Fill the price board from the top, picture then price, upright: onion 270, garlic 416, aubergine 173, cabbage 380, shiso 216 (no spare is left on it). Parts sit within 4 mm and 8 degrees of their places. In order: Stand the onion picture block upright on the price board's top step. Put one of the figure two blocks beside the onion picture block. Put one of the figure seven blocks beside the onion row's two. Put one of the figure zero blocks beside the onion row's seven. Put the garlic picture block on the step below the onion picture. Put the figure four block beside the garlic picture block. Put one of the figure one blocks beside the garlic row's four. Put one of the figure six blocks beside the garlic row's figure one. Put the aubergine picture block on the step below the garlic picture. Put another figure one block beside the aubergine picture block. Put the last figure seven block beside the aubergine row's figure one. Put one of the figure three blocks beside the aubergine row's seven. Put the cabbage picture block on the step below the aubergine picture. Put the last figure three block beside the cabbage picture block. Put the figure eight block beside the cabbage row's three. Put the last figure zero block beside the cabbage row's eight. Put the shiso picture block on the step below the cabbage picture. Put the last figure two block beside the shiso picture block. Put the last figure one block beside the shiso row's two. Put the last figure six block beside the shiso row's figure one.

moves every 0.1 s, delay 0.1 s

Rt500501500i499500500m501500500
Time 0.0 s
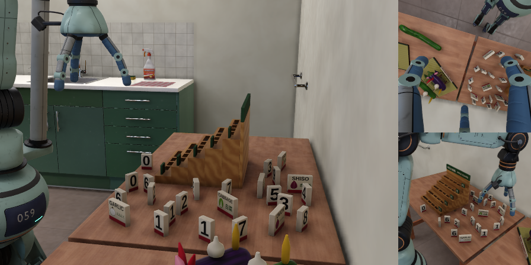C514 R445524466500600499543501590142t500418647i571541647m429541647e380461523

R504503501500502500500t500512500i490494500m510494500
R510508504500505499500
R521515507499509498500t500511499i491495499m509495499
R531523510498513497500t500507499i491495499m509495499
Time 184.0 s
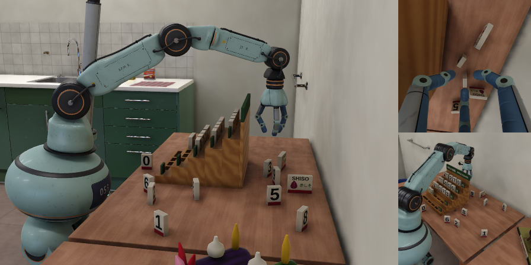C514 R569589603501600502588500453040t500472647i524514646m476514646e485508589

R496536499
R497525499
R498514499
R499506500
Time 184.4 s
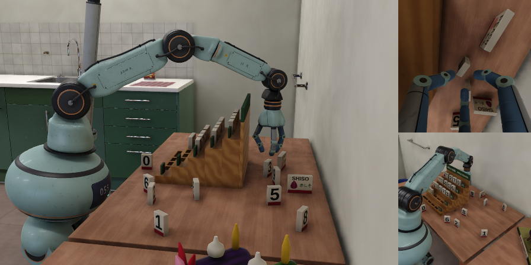C514 R568603603500600501588501452040t500472647i524514646m476514646e487512589

hold
hold
hold
hold
R501503500499502500500
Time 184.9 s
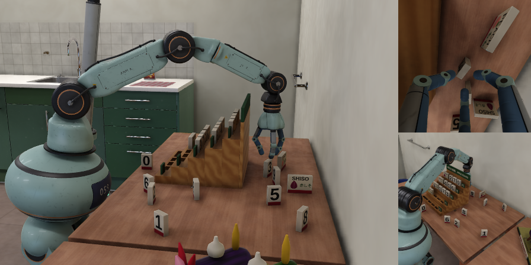C514 R568604603500600501588500452040t500472647i524514646m476514646e487512589

R502507501499504500500
R501512501500505500500
R501516501500505500500
R501517500
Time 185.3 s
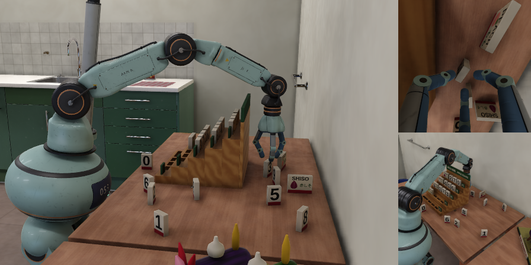C514 R568609603500600500585500447040t500472647i524514646m476514646e489515590

R500517500
R500514500
R500509500
hold
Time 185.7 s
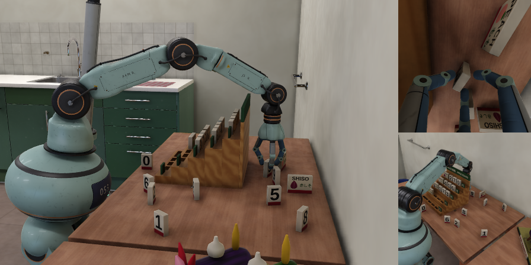C514 R569615603500600500584500446040t500472647i524514646m476514646e490518590

R500502500
hold
R500500500
Rt500507500i491495500m509495500
Ri492495501m508495501
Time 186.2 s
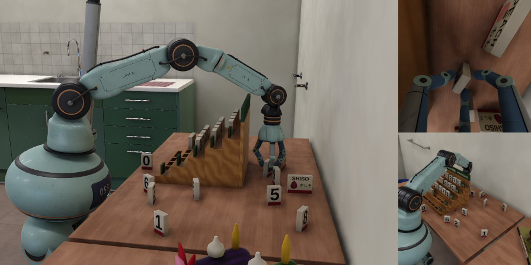C514 R569615603500600500584500446039t500472647i524514646m476514646e490518590

Rt500506500i492495500m508495500
Ri495497500m505497500
hold
Rt500502500i497498500m505497499
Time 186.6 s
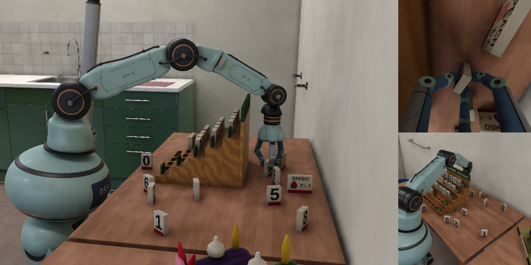C514 R569615603500600500584500446023t500478647i515509647m484509647e490518590

Rt500503500i496497499m507496498
Rt500504499i494496498m508495497
Rt500505498i494496497m508494496
Rt500505497i494496496
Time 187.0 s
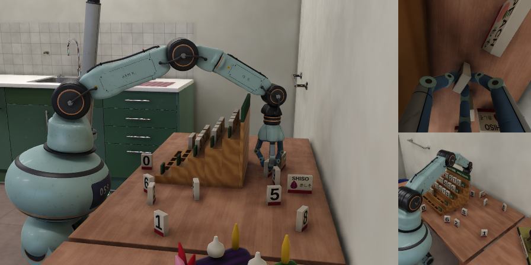C514 R569615603500600500584500446018t500478647i513507647m488508647e490518590

Rt500506496m506494495
Ri497497497m504495495
hold
R500499500
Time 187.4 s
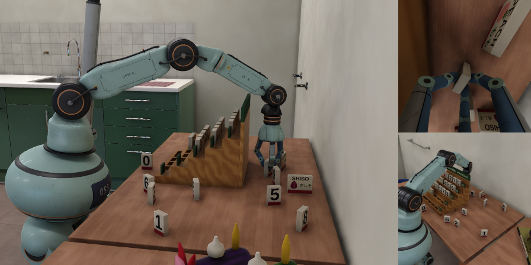C514 R569615603500600500584500446017t500478646i512507645m488507645e490518590

R500492500
R500482500
R500468501
R501457501500499500500
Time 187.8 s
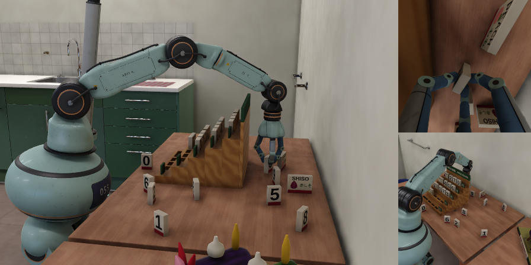C514 R569607603500600500584500446017t500478646i512507645m488507645e488514590

R501450502500498500500
R500447502500497500500
R499446502500497500500
R497446503500497499500
